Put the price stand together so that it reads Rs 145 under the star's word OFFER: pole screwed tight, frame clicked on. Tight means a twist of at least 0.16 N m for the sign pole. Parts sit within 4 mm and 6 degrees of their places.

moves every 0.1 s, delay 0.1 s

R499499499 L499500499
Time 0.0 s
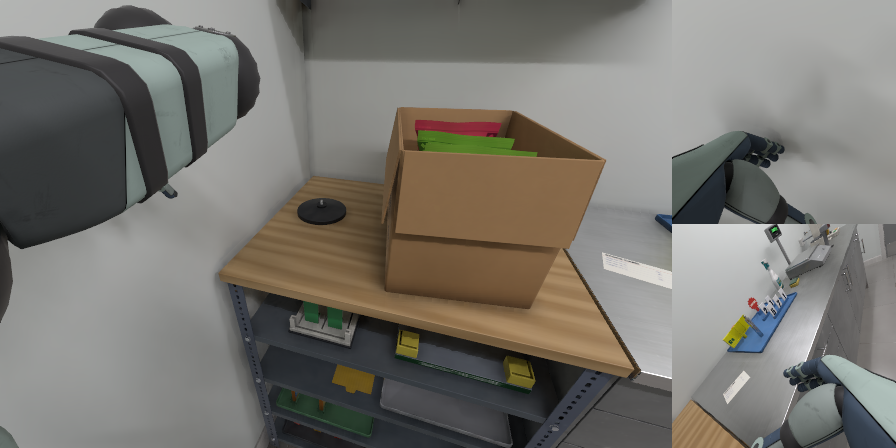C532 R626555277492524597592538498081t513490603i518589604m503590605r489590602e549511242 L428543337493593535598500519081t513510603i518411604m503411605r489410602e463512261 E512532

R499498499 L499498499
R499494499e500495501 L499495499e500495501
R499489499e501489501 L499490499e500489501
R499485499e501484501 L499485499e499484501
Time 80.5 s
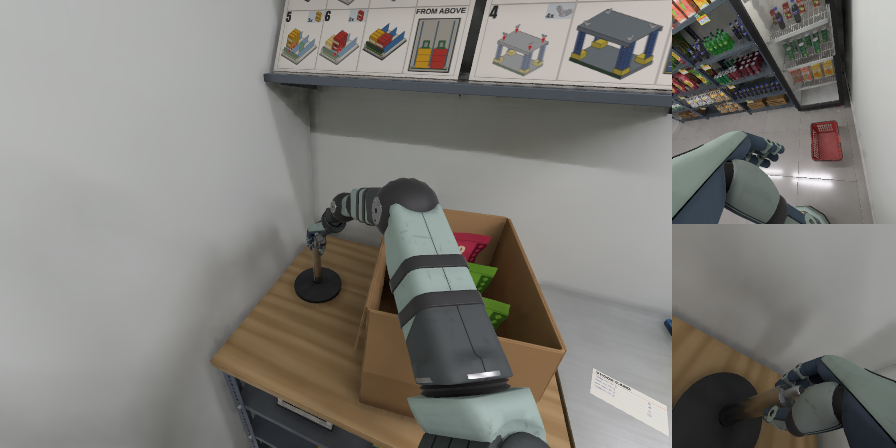C533 R484630417500600499434501575020t513532605i518565606m503563606r489543602e522552338 L389531167470593521471470591081t513510603i518411604m503411605r489410602e444513217 E453533

R501500499500510499500t504530482i499476493m501488496
R501500498500512499500t504531481i499476493m500488496
R501499498500512500500t505531482
R501499499500512500500
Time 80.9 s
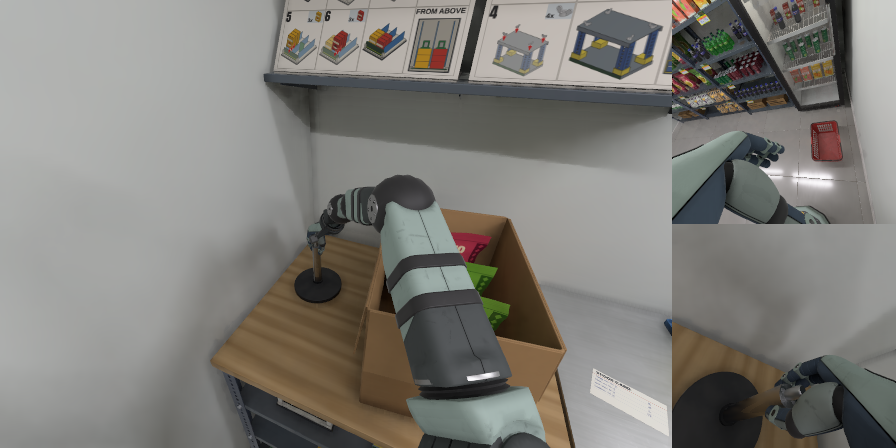C533 R484630416500600499445501583016t511534604i519564605m503561605r489556603e519550336 L389531167470593521471470591081t513510603i518411604m503411605r489410602e444513217 E453533

R501499499500512500500
R501499499500512499500t508530482
R500500499500512499500
R501499500501512499500
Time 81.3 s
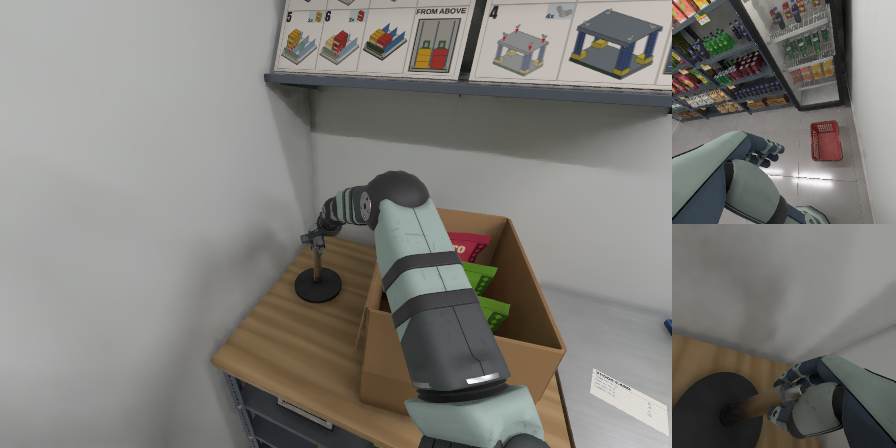C533 R483630416500600499459501591015t509534603i520563605m502561605r489556603e516548335 L389531167470593521471470591081t513510603i518411604m503411605r489410602e444513217 E453533

R501499500500513500500
R501499500500513500500t512530482
R501499500500512499500
R501499500500509499500
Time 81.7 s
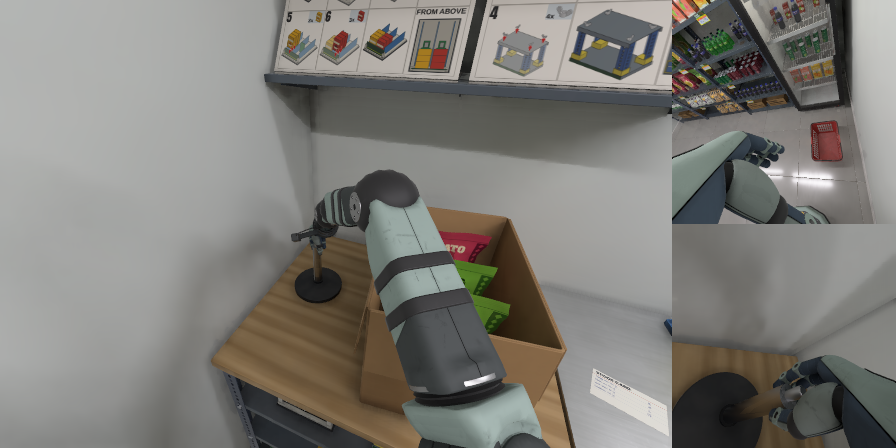C533 R483630416500600499476501597015t508534603i521562605m502560605r489556603e512548334 L389531167470593521471470591081t513510603i518411604m503411605r489410602e444513217 E453533

R501499500500506500500
R501499499500505500500t514530482i496478493
R501499499500505500500
R501499500500504500500
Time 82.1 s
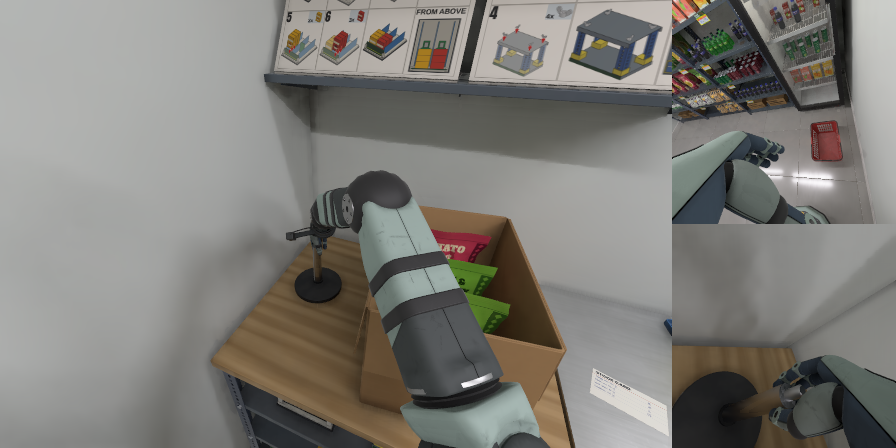C533 R483630416500600499484501599014t508534603i521562605m503559605r489556603e511548333 L389531167470593521471470591081t513510603i518411604m503411605r489410602e444513217 E453533

R501499500500505499500t515530481
R501499500500508499500
R500499500500510500500
R500499500500507500500t516531481i496477493
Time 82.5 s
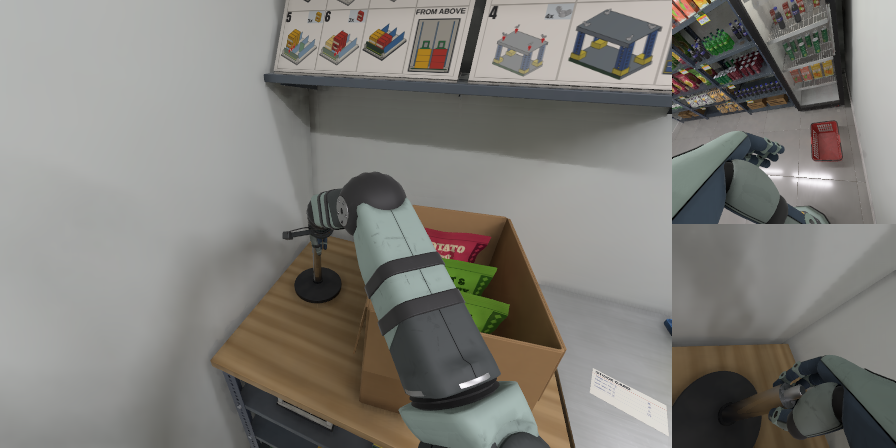C533 R483631416500600499493501600014t508534603i521562605m503559604r489556603e508548333 L389531167470593521471470591081t513510603i518411604m503411605r489410602e444513217 E453533

hold
hold
R501499500501504500500t517531480m501492497
R500499500501507500500
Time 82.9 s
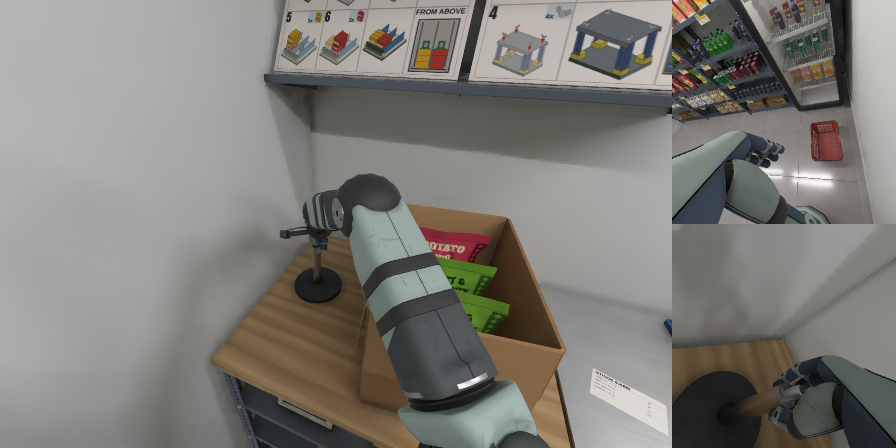C533 R482631416500600499497501600014t508534603i521562605m503558604r489556603e507549333 L389531167470593521471470591081t513510603i518411604m503411605r489410602e444513217 E453533

R499499499500508500500i496476492m501495498
R497499500500507500500t515531480i496475492m500498500
R497499500500507500500
R495499500500507500500t514530481i498476492m500498499
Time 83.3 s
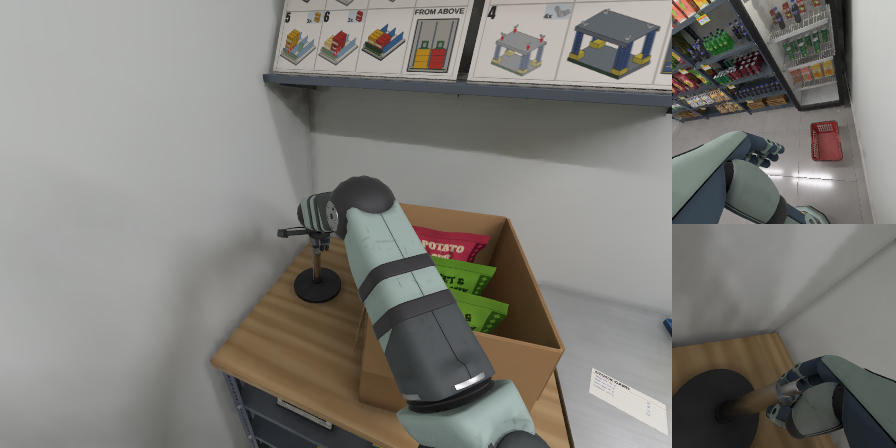C533 R483631416500600499508501600011t512535603i518563605m503553603r489556603e505550333 L389531167470593521471470591081t513510603i518411604m503411605r489410602e443513217 E453533

R493499501500507500500t512529482i499478493
R492499501501507501500
R492500502501507501500t499526484i502483495m500498500r501499500
R494500503500507500500t497518489m500498500
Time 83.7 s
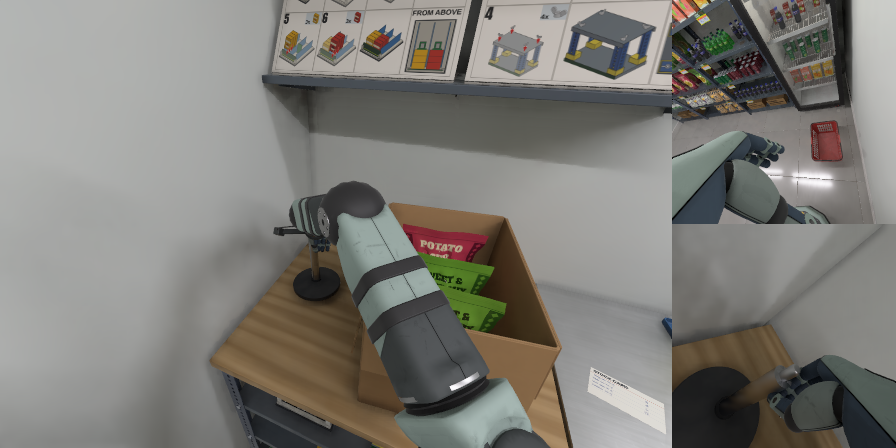C533 R482630417500600499520501598000t521547598i515550602m503551602r489556603e501552333 L388531168470593521471470591081t513510603i518411604m503411605r489410602e443514218 E453533

R495501502500504500500t497517489m500498500r500498500
R495501502500501501500t498518489i501488496m500498500
Rm500498500r500498500
Rt498518488
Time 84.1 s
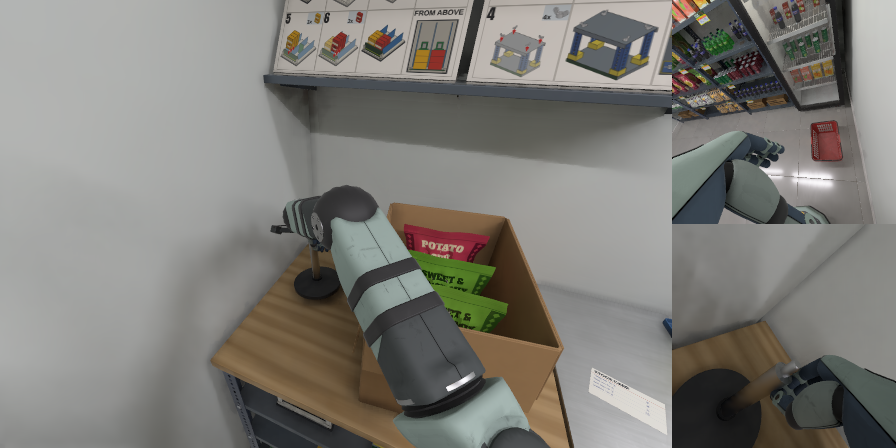C533 R482630417500600499526501596000t519548599i515552603m503549602r489554603e500552333 L388531167470593521471470591081t513510603i518411604m503411605r489410602e443513218 E453533

R500501501500500500500t499518488i502486495m500498500r500498500
Rt499519488
R498500502
Rt499519487i501485494r500499500
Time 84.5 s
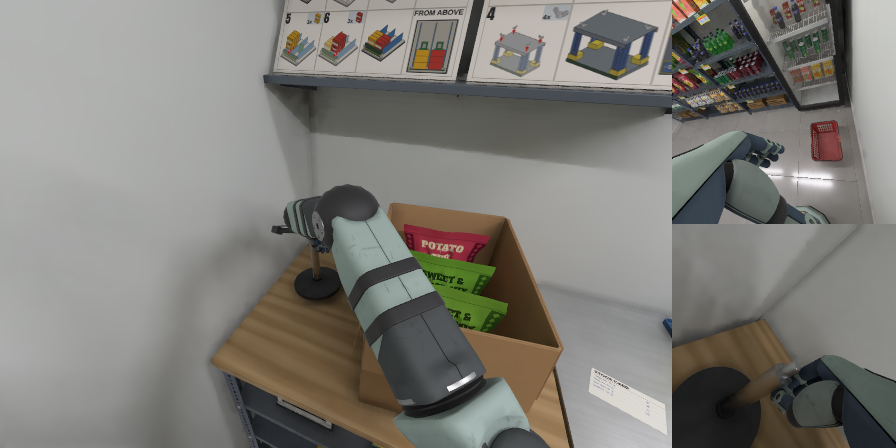C533 R483631416500600499527501596000t519548599i516552604m503547602r489552602e501552333 L388531167470593521471470591081t513510603i518411604m503411605r489410602e443513218 E453533

Rt499519487i501484494m500499500
Rt498511493i501488496m500502501r500501500
Rt496489502i501500500m500510503r500507500
Rt495473504i501510501m500516503r500509500
Rt495469504i501513502m500514502r500509500
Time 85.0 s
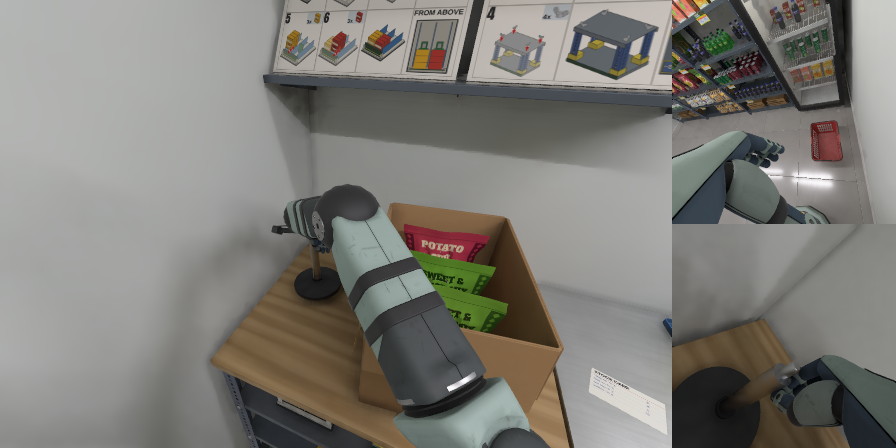C533 R484631416500600499527501596000t516543601i516552604m503552604r489555603e501552333 L388531167470593521471470591081t513510603i518411604m503411605r489410602e443513218 E453533

Rt497473503i501514502r500507500
Rt499486501i502506500
Rt500495500i501501499
Ri501498500
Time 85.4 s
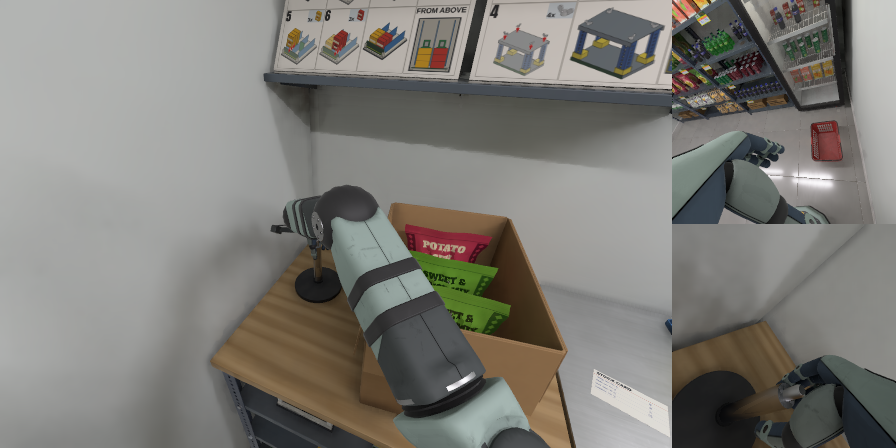C533 R483631416500600499526501596038t512514604i517567606m503563605r489563603e501552331 L389531167471593521471470591081t513510603i518411604m503411605r489410602e444513217 E453533

Rt500501500i500497500
hold
Ri500497499
Ri500497499
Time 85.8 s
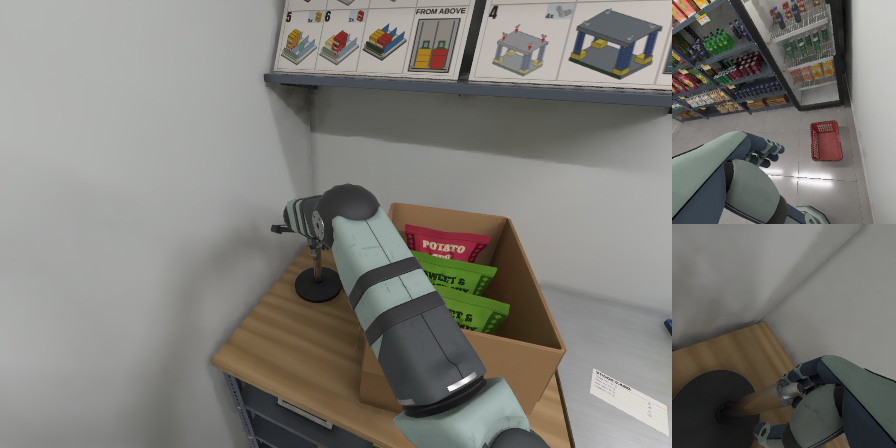C533 R483631416500600499526501596038t513514604i518565606m503564605r489564603e501552332 L389531167470593521471470591081t513510603i518411604m503411605r489410602e444513217 E453533

hold
hold
Ri500498500
Ri500497500
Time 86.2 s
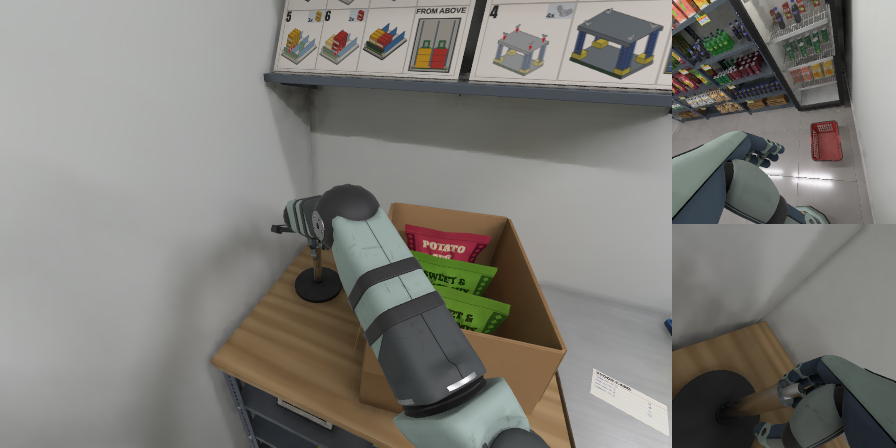C533 R483631416500600499526501596037t513515604i518565605m503564605r489564603e501552332 L389531167470593521471470591081t513510603i518411604m503411605r489410602e444513217 E453533

hold
hold
R498499499500491500500t500502500i500499500m500497500r500496500
R496499501500483500500t500505500i500501500m500495500r500495500
R497498501500481500500
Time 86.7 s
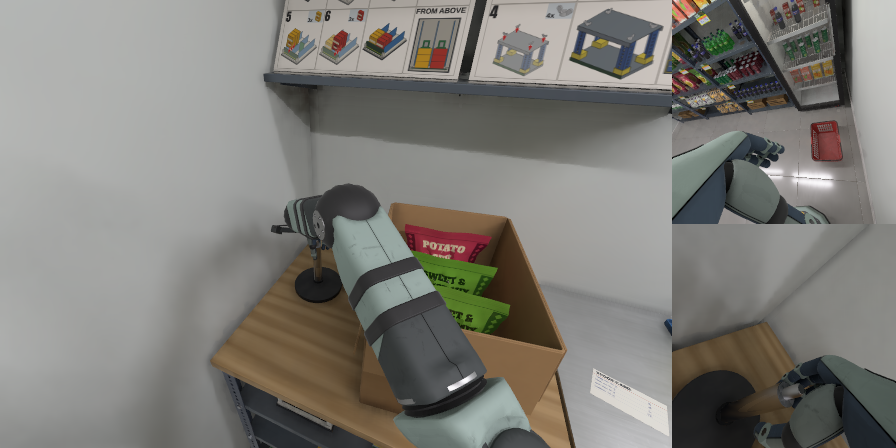C533 R482631416500600499518501598035t513515604i518564605m503562605r489562603e503551332 L389531167470593521471470591081t513510603i518411604m503411605r489410602e444513217 E453533

R499498500500481501500t500502500i500498500m500499500r500497500
R499499500500481501500t501511498i500491499m500497499
R499499499500481500500t502522493i499485497m500494498
R499499499500481500500t502526490i499485496m501492497
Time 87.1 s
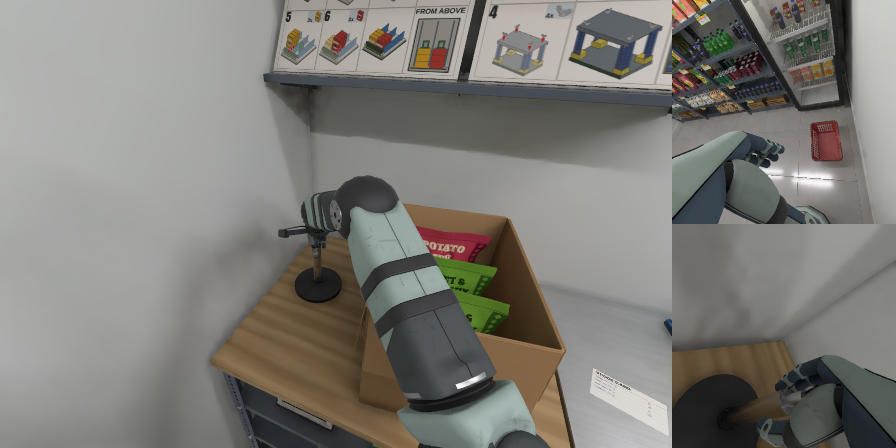C533 R481631417500600499489501599023t513524603i518559605m503560605r489558603e509549333 L389531167470593521471470591081t513510603i518411604m503411605r489410602e444513217 E453533

R499498499500481501500t499493502i500500501m500500501r500501500
R499497500500481501500t498490503i501501501m501500501
R499498501500481501500t498489502i501502501
R500499500500481500500t499494501
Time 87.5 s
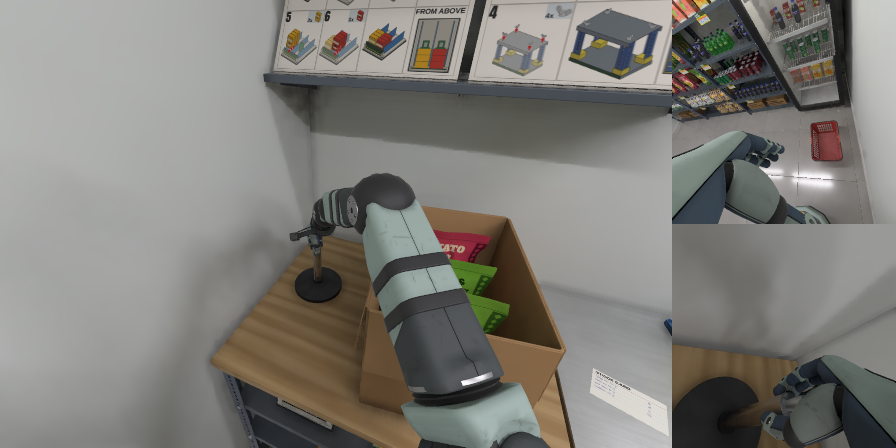C533 R481630418500600500462500592025t513521605i518558605m503559606r489559603e515550336 L389531167470593521471470591081t513510603i518411604m503411605r489410602e444513217 E453533

R500500500500481500500t500499500
R500499500500482501500t500502500
R500498499500483501500
R502498497500489500500
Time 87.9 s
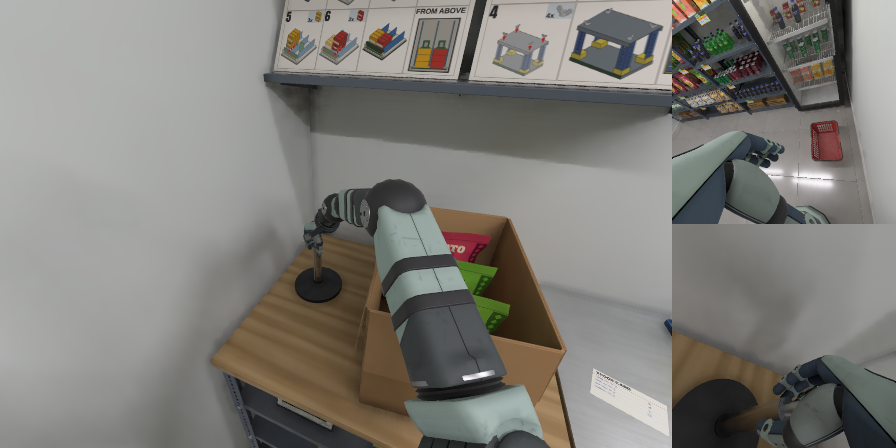C533 R481630418500600500438500578028t513518605i518559606m504559606r489559603e519554338 L389531167470593521471470591081t513510603i518411604m503411605r489410602e444513217 E453533

R504498495
R503498495
R501499496
hold
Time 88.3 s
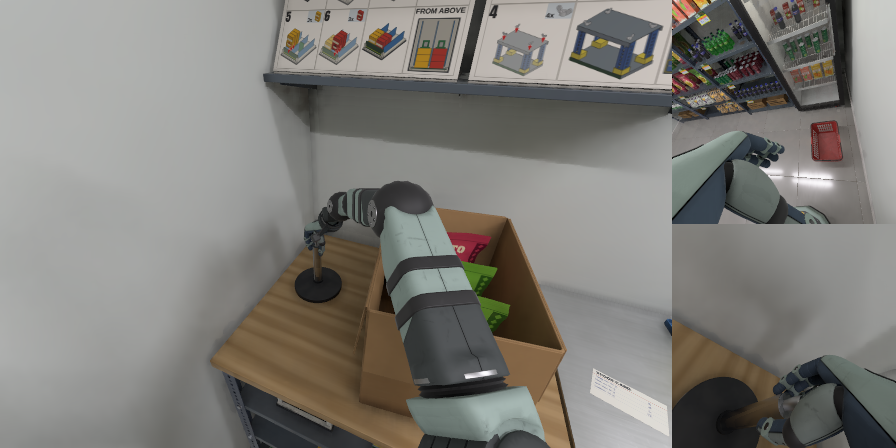C533 R482630417500600500433500574027t512519605i518559606m504559606r489559603e520553338 L389531167470593521471470591081t513510603i518411604m503411605r489410602e444513217 E453533

hold
R500499499t500503500i500498500r500497500
R501499499t500507500i500494500r500494500
Rr500494500
Rt500506500i500494500r500494500
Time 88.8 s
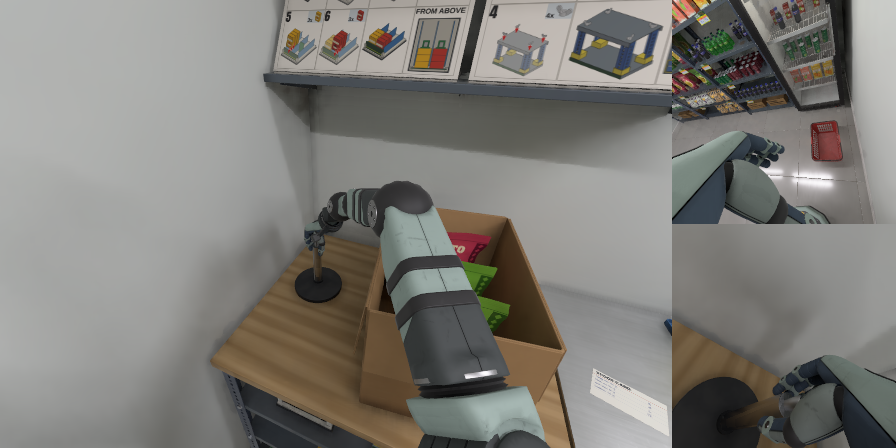C533 R482630417500600500433500574022t513523605i518556606m504559606r489555603e520554338 L389531167470593521471470591081t513510603i518411604m503411605r489410602e444513217 E453533

Rt501507498i499495499m500497499
Rt502520493i499488496m500493498
Rt504531485i499481492m500490496
Rt504534482i499479491m500489496
